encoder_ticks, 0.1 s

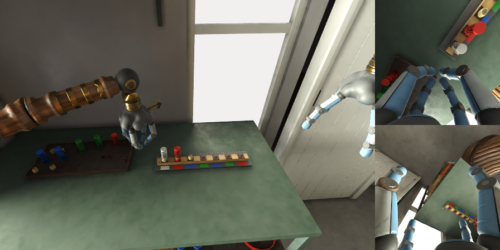R joints 70 104 -75 101 107 -101 -56, 627 -441 312, 0 0 -100, 0 100 0, 195, tips 0 -110 179, 109 0 179, 0 109 179, -109 0 179. L joints 52 88 -84 105 89 -95 143, 678 265 135, 1 -1 -100, 1 -100 1, 21, tips 0 20 179, 20 0 179, 0 -20 179, -20 0 179. Torso joints 260. Base. Camera 123 8 669, 79 8 -61, 10 -99 0
2844,3229,1190,3192,3260,897,1411,195,0,-110,179,109,0,179,0,109,179,-109,0,179,2641,3049,1090,3240,3063,963,3674,21,0,20,179,20,0,179,0,-20,179,-20,0,179,260,0,0,2048

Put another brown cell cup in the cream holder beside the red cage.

2843,3228,1188,3193,3258,898,1412,195,0,-110,179,109,0,179,0,109,179,-109,0,179,2691,3035,1079,3242,3048,970,3704,21,0,21,179,21,0,179,0,-21,178,-21,0,179,263,0,0,2048
